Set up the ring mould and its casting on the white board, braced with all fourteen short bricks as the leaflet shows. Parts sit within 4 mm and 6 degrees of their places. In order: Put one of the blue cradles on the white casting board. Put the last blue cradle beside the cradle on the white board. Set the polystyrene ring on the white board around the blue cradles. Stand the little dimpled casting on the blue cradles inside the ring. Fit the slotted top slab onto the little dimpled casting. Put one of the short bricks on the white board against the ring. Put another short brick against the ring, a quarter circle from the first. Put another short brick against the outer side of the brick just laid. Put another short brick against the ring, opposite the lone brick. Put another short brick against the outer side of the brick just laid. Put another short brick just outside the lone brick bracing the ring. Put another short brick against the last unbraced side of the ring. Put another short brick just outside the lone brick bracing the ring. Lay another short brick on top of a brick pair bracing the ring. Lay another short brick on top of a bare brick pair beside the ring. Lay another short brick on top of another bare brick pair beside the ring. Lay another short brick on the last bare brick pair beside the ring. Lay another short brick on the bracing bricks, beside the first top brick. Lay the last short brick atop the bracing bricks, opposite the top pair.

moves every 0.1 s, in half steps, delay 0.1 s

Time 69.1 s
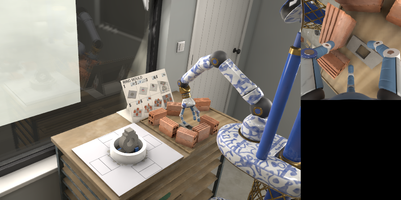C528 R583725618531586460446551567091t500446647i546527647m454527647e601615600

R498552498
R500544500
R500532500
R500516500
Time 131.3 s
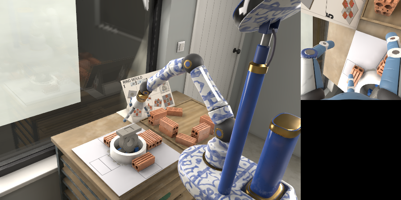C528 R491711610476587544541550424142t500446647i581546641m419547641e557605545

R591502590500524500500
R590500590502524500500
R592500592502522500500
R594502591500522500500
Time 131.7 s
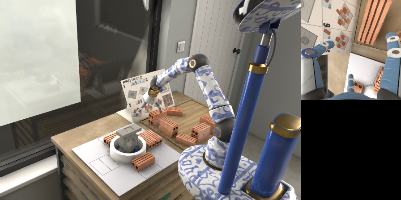C528 R511711630484587547528550418142t500446647i581546641m419547641e565607553

R594500591500522500500
R592500592502522500500
R592500592502522500500
R592502592502522500500
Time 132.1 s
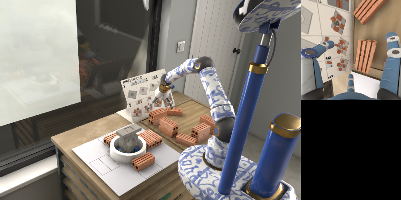C528 R530711649492587549514550414142t500446647i581546641m419547641e574612561

R594504591502524500500
R593508589502522500500
R586522585502518500500
R576536574502514500500
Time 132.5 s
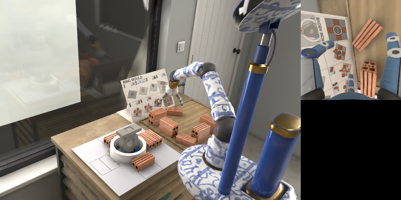C528 R550713668500587549501549413142t500446647i581546641m419547641e582623570

R549542549
R521542524
R505526507
R500510502
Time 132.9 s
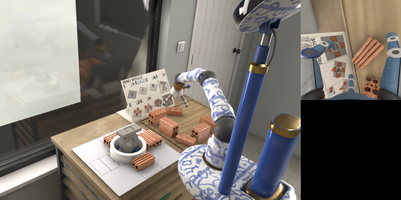C528 R559722677502587549497549413142t500446647i581546641m419547641e585636576

hold
hold
hold
hold
R499524496
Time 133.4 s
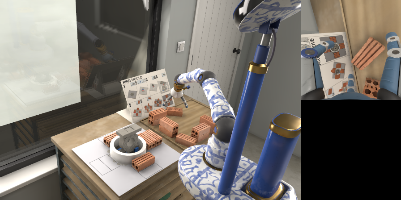C528 R559722677502587550497550413142t500446647i581546641m419547641e585637576

R499548494
R499554496
R500542498
R500524498
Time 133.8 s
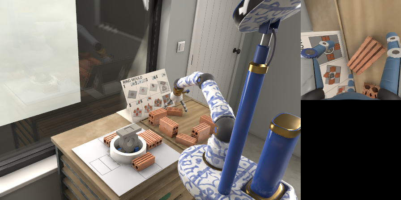C528 R559731677502587550497550413142t500446647i581546641m419547641e584640577

hold
hold
hold
Ri489494506m512493506
Ri488494506
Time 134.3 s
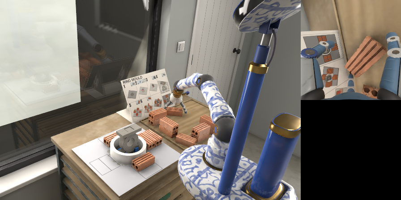C528 R559733677502587550497550413142t500446647i581546641m419547641e584642577

Ri481490508m518489508
Ri481489507m519489506
Ri481489505m519489505
Ri481489504m520490504
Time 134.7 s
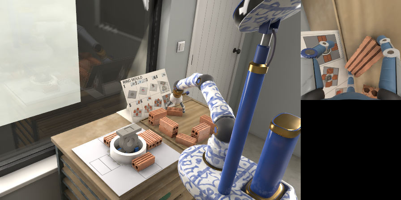C528 R559733676502587550497550413121t500446647i566538648m434537648e584642577

Ri480492504m521493504
Ri481495504m522495504
Rm521496503
hold
hold
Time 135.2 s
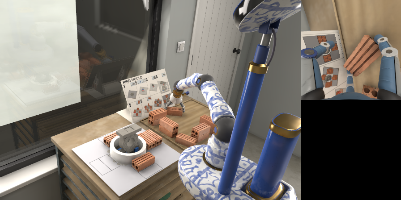C528 R559733677502587550497550414116t500446647i566533649m436532649e584642577

hold
hold
R500496500
hold
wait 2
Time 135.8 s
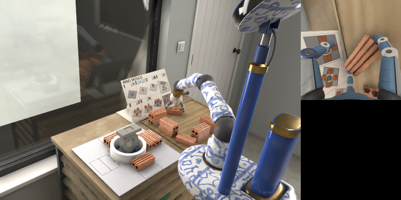C528 R559733677502587550497550414116t500446647i566533649m436532649e584642577

R500482498
R500468500
R502460500
R502460498
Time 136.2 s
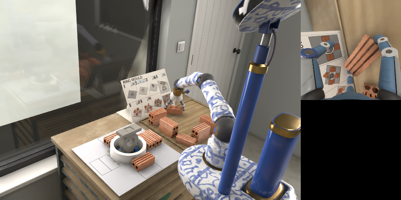C528 R559729677502586550497550414116t500446647i566533649m436532649e584640577

R500474498
R500488498
hold
hold
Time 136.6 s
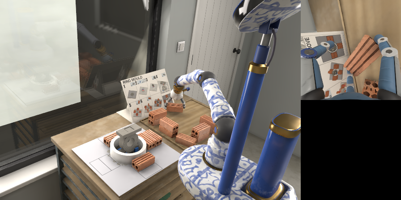C528 R559725677502586550497550414116t500446647i566533649m436532649e585637576

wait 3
R500498498
hold
hold
R500498500
hold
R497482496
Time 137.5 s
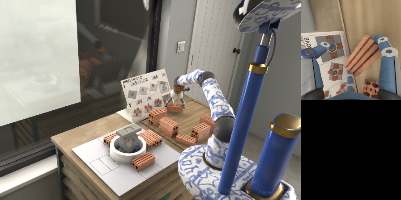C528 R559725677502586550497550414116t500446647i566533649m436532649e585637576

R495450493
R482422483500498500500
R463406471500492500500
R438416453498486500500
